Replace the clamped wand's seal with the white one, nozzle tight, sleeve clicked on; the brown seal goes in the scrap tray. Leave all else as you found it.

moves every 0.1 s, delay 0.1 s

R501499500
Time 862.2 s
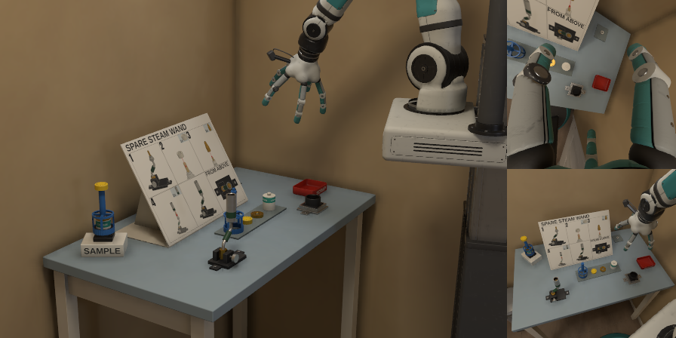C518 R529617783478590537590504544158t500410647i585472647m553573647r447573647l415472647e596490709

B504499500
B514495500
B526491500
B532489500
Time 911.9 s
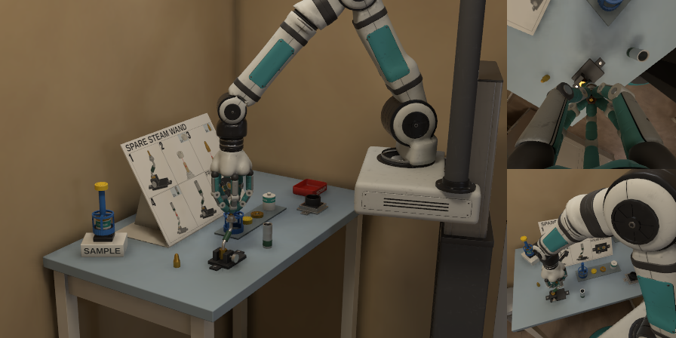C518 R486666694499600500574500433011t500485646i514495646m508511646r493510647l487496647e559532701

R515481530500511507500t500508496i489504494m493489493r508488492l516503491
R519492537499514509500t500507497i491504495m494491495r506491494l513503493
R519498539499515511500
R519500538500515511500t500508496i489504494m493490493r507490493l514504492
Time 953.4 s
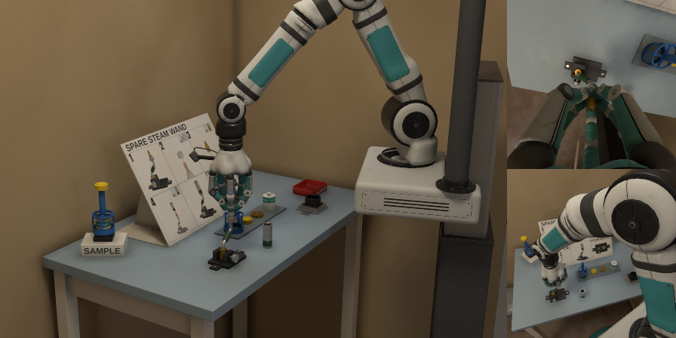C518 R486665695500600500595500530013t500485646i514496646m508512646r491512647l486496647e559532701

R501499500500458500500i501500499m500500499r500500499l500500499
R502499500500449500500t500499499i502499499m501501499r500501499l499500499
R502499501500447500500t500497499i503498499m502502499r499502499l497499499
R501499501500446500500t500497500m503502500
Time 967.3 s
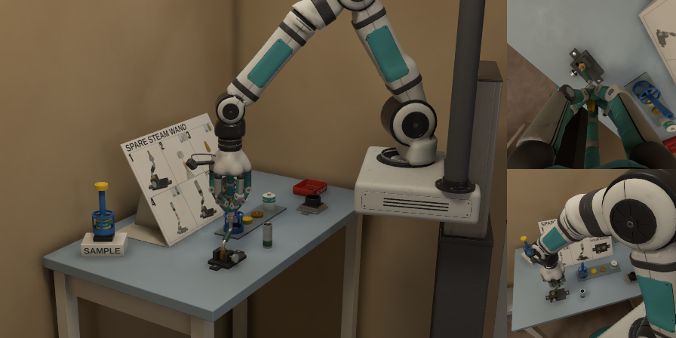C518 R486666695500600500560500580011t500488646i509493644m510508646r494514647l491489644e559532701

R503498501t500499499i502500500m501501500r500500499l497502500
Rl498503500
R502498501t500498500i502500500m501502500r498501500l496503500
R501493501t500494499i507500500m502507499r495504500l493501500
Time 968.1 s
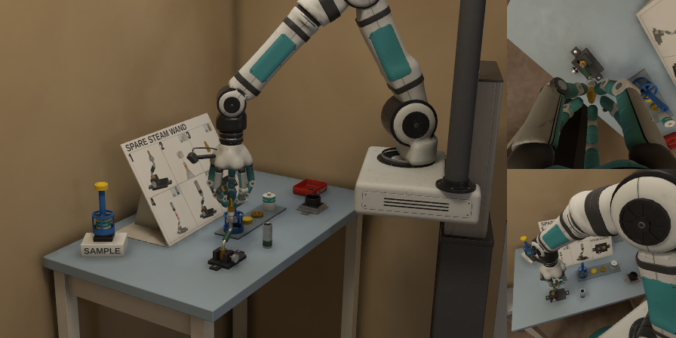C518 R487660695500600500561500579032t500475646i523492646m516518646r488520646l477492646e563530702

R531488525500514500500
R537497531500517500500
R536502530500518500500
R533513527501517500500
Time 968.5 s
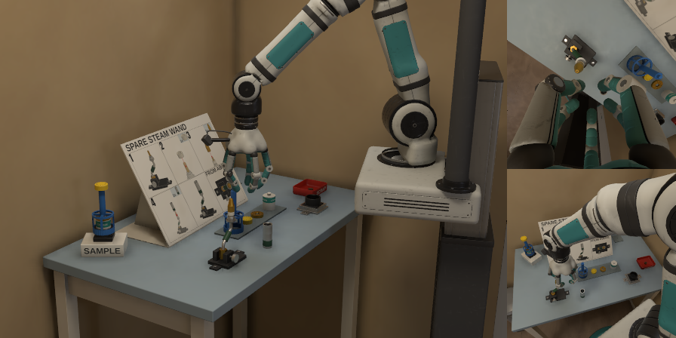C518 R498654703500600499575501566044t500470647i528491646m517524647r483524646l472491646e576526705

R529526523501517499500
R520535516500514499500
R511538509500510500500
R505533505500506500500
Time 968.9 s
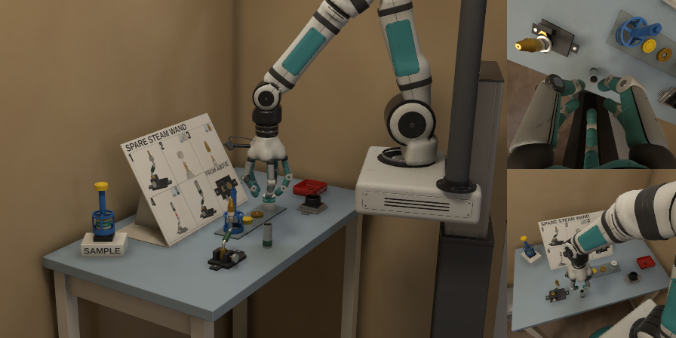C518 R509662712500600500588500548044t500470647i528491646m518524647r483525646l472491646e577525707

R503524502500503500500
R501512501
hold
hold
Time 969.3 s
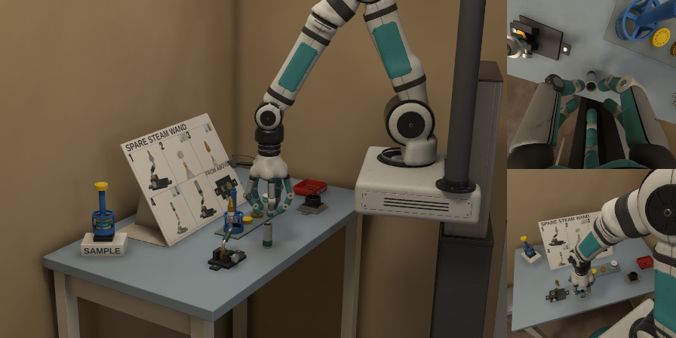C518 R510675714500600499591500541044t500470647i528491646m518524647r483525646l472491646e567528708

R501509500
R501520500
R500528500
R500528500
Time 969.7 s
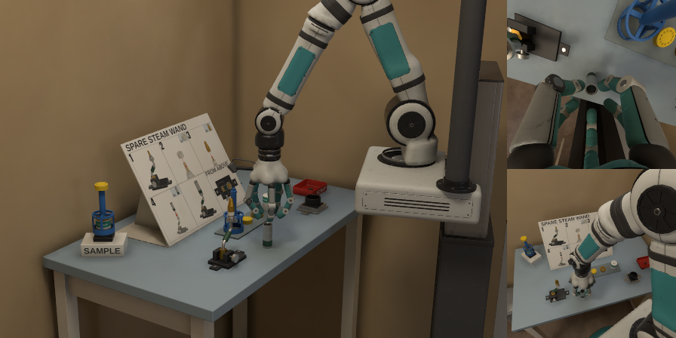C518 R511679714500600500591500541044t500470647i528491646m518524647r483525646l472491646e563530708

R501523500
R502515501
R502507501
hold
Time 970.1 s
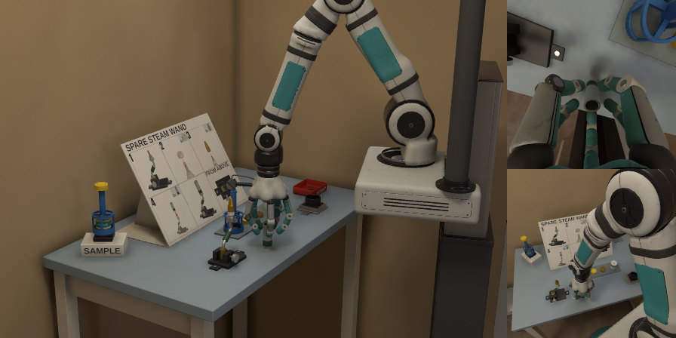C518 R510690714500600500591500541044t500470647i528491646m518524647r483525646l472491646e553535709

hold
Rt500502500i499501500m499499500r500499500l501500500
Rt500505500i496502500m497496500r502496500l504501500
Rt500505500
Rt500505500i495501500m497496500r502497500l504502500
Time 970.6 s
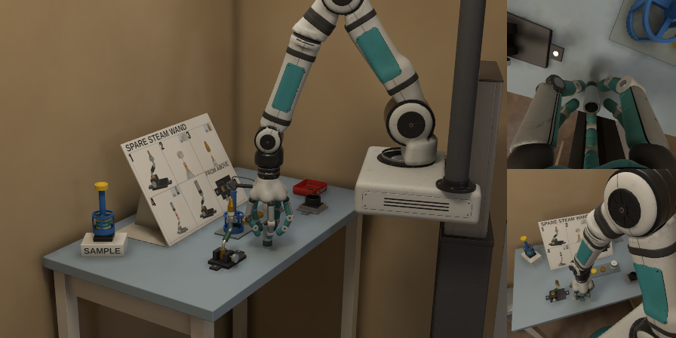C518 R510690714500600500591500541041t500472647i527491647m517523647r483524646l472491647e553535709

Rt500505500i495501500m497496500r503497500l505502500
Rt500505500i495501500m497496500r503497500
Rt500505500i495502500m497496500r503497500l505501500
Rt500505500i495502500m497496500r502496500l505501500
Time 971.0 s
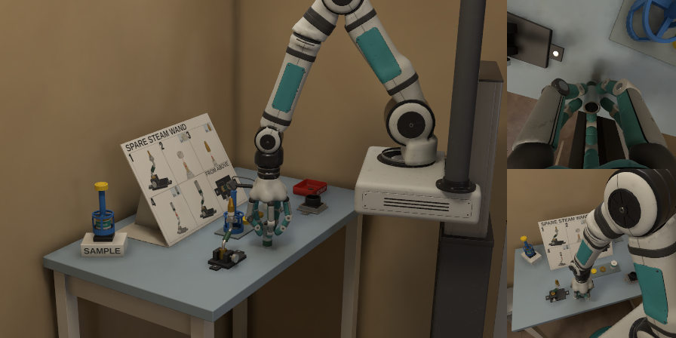C518 R510690714500600500591500541030t500478647i522493647m513518647r486520646l478493647e553535709

Rt500505500i495502500m497496500r502496500l505501500
Rt500501500i495502500r502496500l505502500
Ri499500499m500499499r503496500l505502499
Rt500507497i492502496m495492496r504495497l507502496
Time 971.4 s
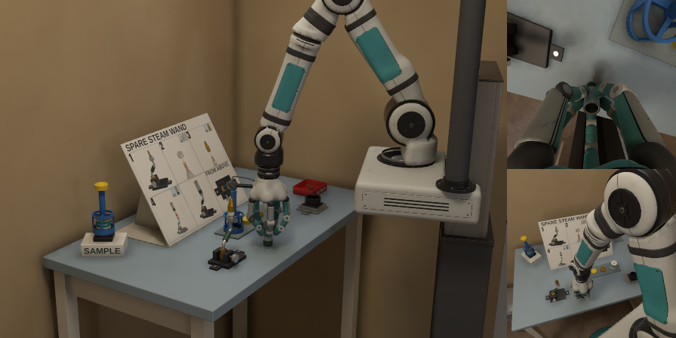C518 R510690714500600500591500541022t500482648i518495647m511516648r488516647l482494647e553535709

Rt500518490i479507486m486481486r512484488l520507487
Rt500526484i467510476m479472476r518475478l530510477
R501498501t500520488i473508482m483476481r515480484l525508483
R501491501
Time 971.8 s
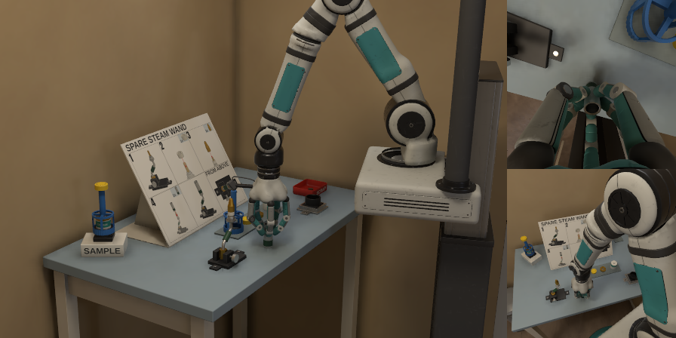C518 R510690714500600500591500541019t500483647i517495646m511515647r489514646l484495646e553535709

R501483500r516481484
R501472500
R500462500501500500500
R499454500
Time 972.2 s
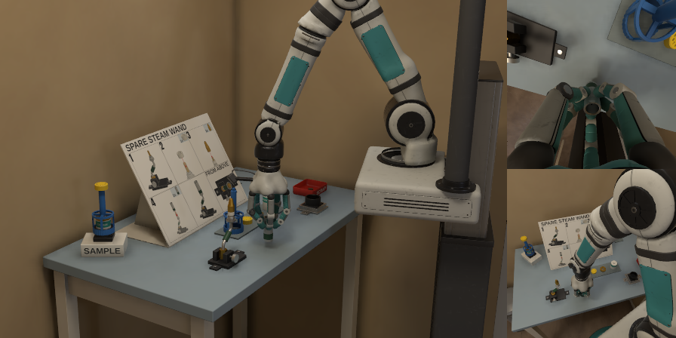C518 R510685713500600500591500541018t500484646i517496646m511515647r489514646l485495646e559532709

R498450498500499500500t500520487i472507480m482475479r517480482l525508482
R495449496t500523485i469508477m480473476r519477479l528509479
R492450494500498500500t500525483i466509474m478470472r521475476l531510476
R487454489500496500500t500526482i465509472m478469470r521474474l532510474
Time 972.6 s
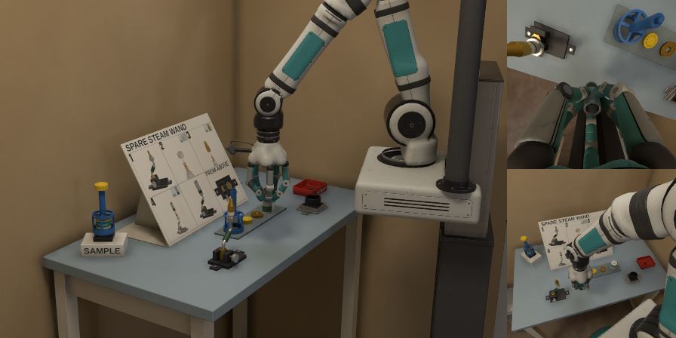C518 R509663712500600500591500542018t500484646i517496646m511514647r489514646l485495646e578525706

R480459484500494499500
R472471478499493499500
R466484474499492500500
R466496473500492500500
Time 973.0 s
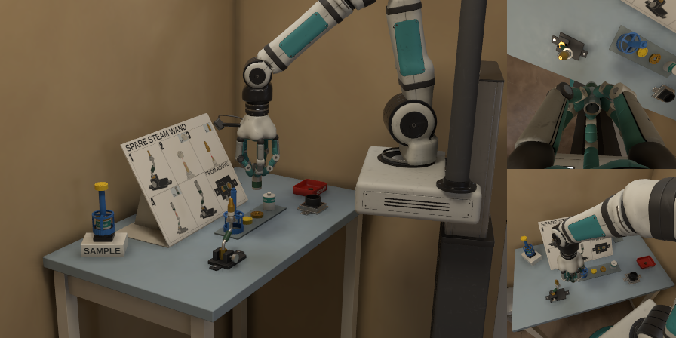C518 R501646706500600500587500549018t500484646i517496646m511514647r489514645l485495645e583524705

R470501476500494500500r521475475
R480506484499496500500
R489508491t500524484i467508475m479472474r520477479l529510478
R497505497500499501500t500522486i470507478m480474477r518480481l526509481
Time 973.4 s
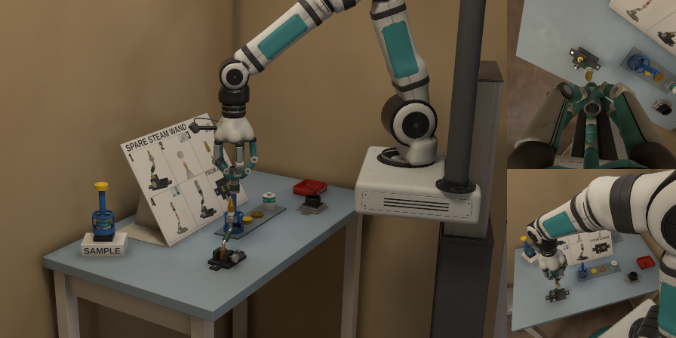C518 R488646695501600500582499557018t500484646i517496646m511514647r489514645l485495645e572527703

R500501500t500519489i473506482m482477481r516483485l523507485
hold
Rr517483485
hold
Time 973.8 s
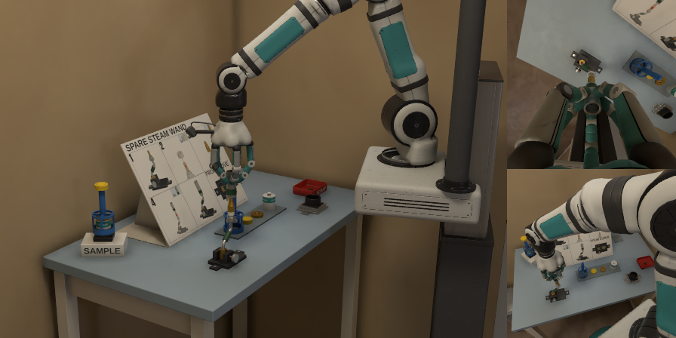C518 R486647694500600501582500557018t500484647i517495646m511514647r489514645l485495646e570527702

R501503500
R501508499
R501511499
R501513500
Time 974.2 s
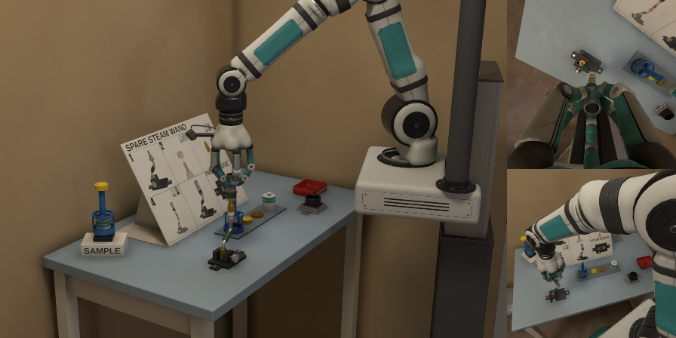C518 R486650694500600500582500557018t500484647i517495646m511514647r490514645l485495646e569528702

R501515501
R501516501
R502515501499500500500
R502513501
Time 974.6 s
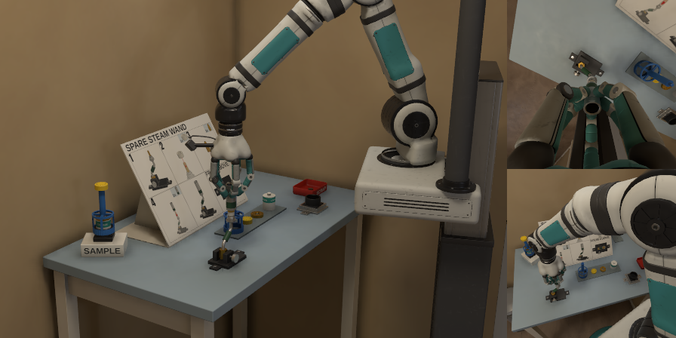C518 R486657694500600500582500557018t500484647i517495646m511514647r490514645l485495646e565529702

R502511501
R501510500
R501510500
R501509500
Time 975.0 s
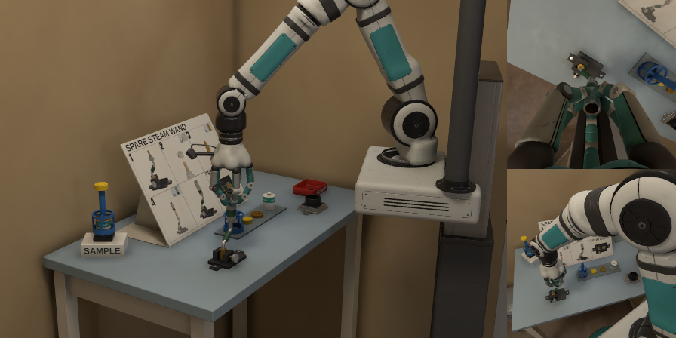C518 R486662694500600500582500557018t500484647i517495646m511514647r490514645l485495646e562530701

R501509500t501521487i471506480m481475479r518482484l525507483
R502511500t501523485i468507477m479473475r520479480l528508480
R502514500t500525483i466510474m478471473r519474476l531510475
R501515500t500526481i465511472m478470471r520473474l533511473
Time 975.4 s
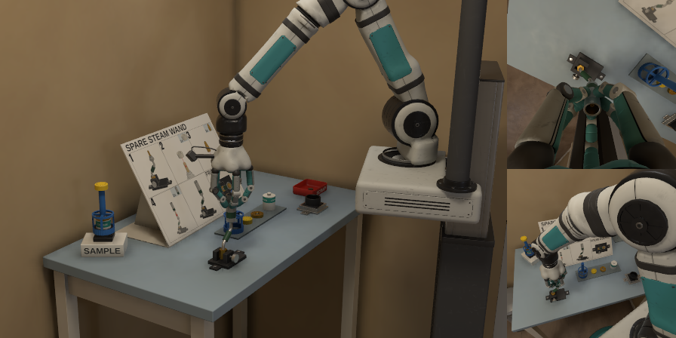C518 R486663694499600500582501557018t500484646i517495646m511514647r490514645l485495645e560531701

R501515500t500526482r520473475
Rl532510474
R502508501
R502502501
R502499501
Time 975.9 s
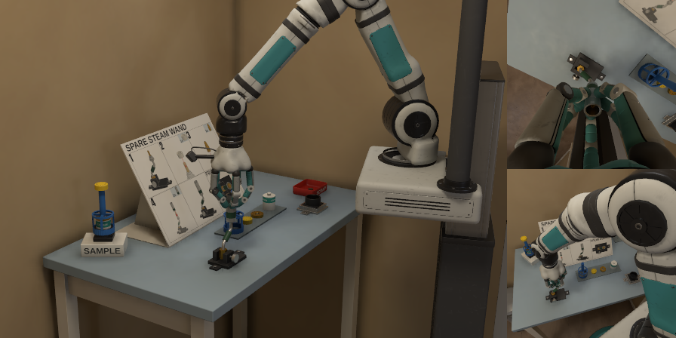C518 R486663694499600500582501558018t500485646i517497646m511515646r489514645l485496645e560531701

R502497501
R502496500
hold
hold
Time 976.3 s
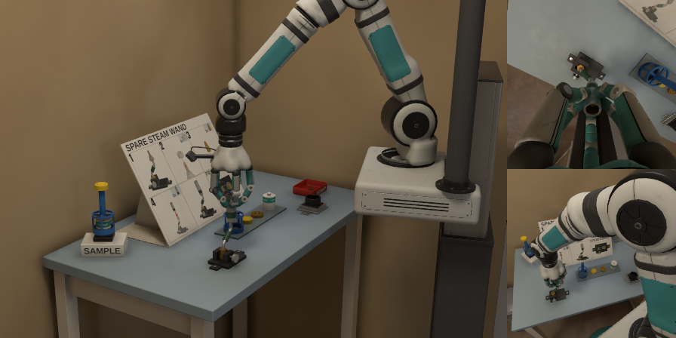C518 R486663694500600500582500558018t500485646i517497646m511515647r489514645l485496645e561531701

R501498501t500514492i480505488m487483488r511485489l518506489
R501499501t500501500i499500500m500499500r500499500l501500500
Rt500499500i501500500m501500500r500501500l499500500
Rm500500499
Rt500500499i500500499m500500499r500500499l500500499
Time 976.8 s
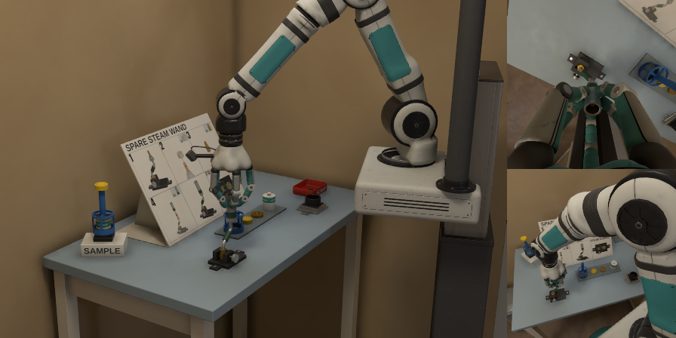C518 R486663694500600500582500558022t500483647i519496647m512516648r488515646l484495646e561531701

R501499500t500500499i500500499m500500499r500500499l500500499
R502494500t500495499i504499499m502503499r497503499l496499499
R502487501t500489499i508496499m504507499r494508500l490497500
R501478501500500501500t500486500i512494500m506510499r493511501l488496501
R502470501500500503500t500487501i512494501m507510501r493512502l487495502
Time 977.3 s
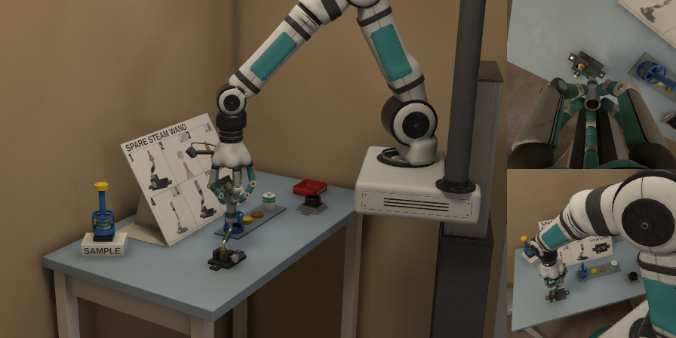C518 R486659694500600500582500557034t500476645i524494645m515520646r484520645l478493645e562530701

R505466501499500508500t500489501i511496501m507509501r493511501l488496501
R509466501499500513500r496506501
R514470502498500516500r498503500
R517475502498500517500i501499500m501501500
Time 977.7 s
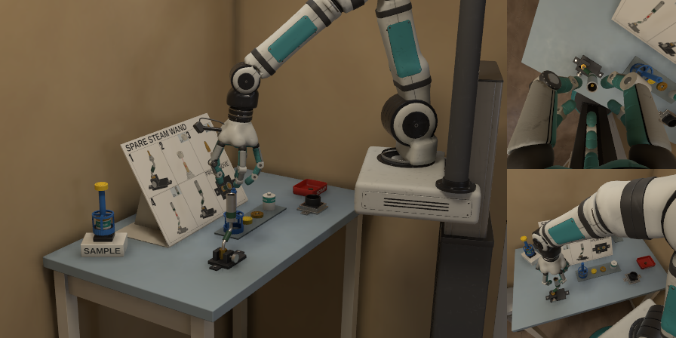C518 R488646694486599499581513557059t500463646i535489647m522530647r478531647l465489646e577525703

R518481503499500514500
R516486503499500509500
R510493502499500505500
hold
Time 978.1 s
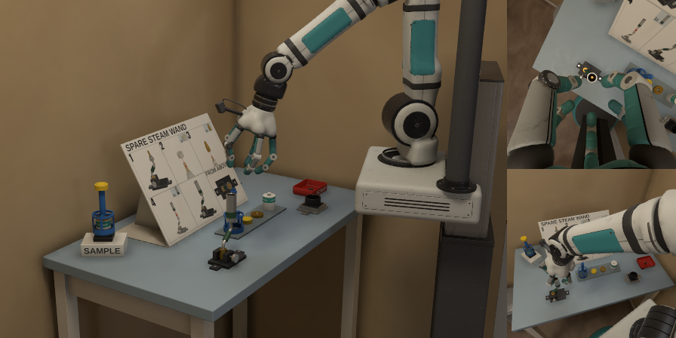C518 R495638695468595497577528557060t500462646i536488647m522531647r477531647l464489646e598523705

hold
hold
hold
R501499501
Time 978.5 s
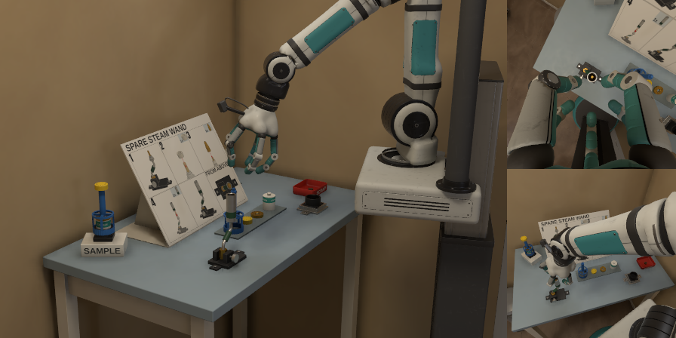C518 R495638695467594497577529557060t500462646i536488647m522531647r477531647l464489646e600523705

hold
hold
hold
hold
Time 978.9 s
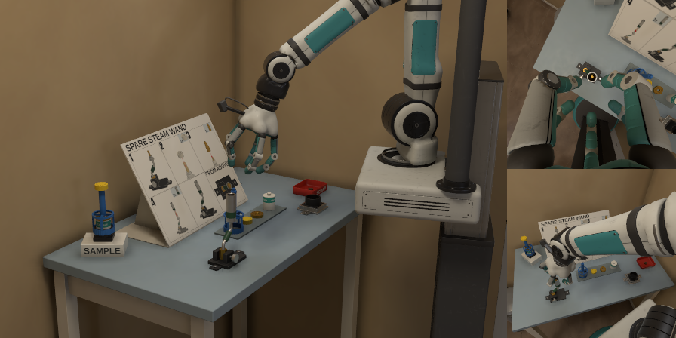C518 R495638695467594497577529557060t500462646i536488647m522531647r477531647l464489646e600523705

hold
hold
hold
hold
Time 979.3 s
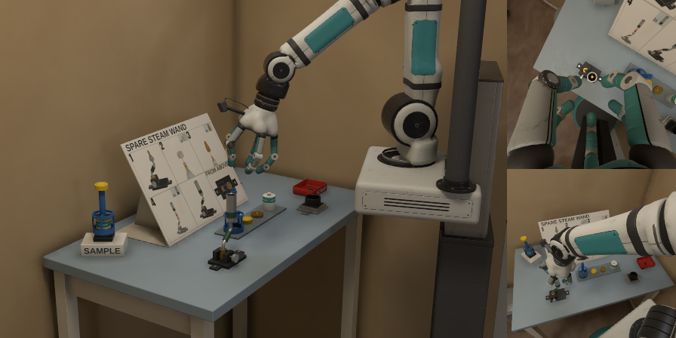C518 R495638695467594497577529557060t500462646i536488647m522531647r477531647l464489646e600523705

done
